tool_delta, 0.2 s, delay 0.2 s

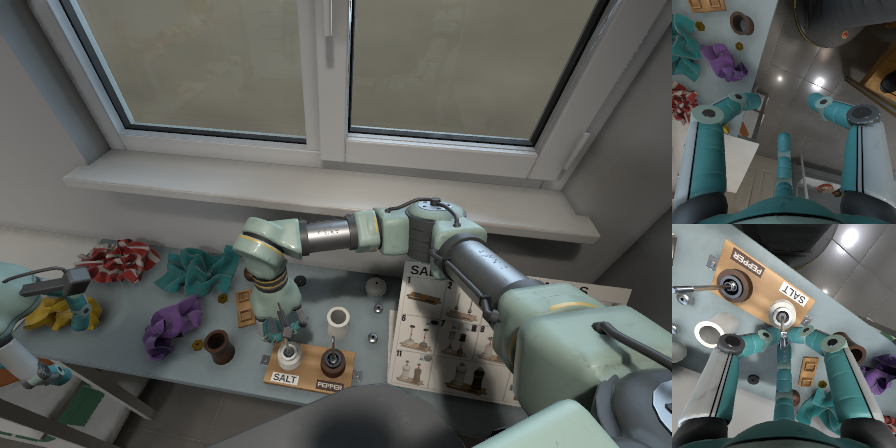R -108 602 296, 4 99 -15, -99 6 12, 9, tips 0 -13 146, 11 7 146, -11 7 146. L -347 370 157, 0 100 1, 70 0 -71, 60, tips 0 38 147, 33 -19 147, -33 -19 146. Base. Head -21 44. Camera 750, 0 70 72, 100 0 0

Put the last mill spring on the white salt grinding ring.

R491503569500500500491t500504498i494496497m506496496 L500500500500500500501t500500500i500500500m500500501 B500500500
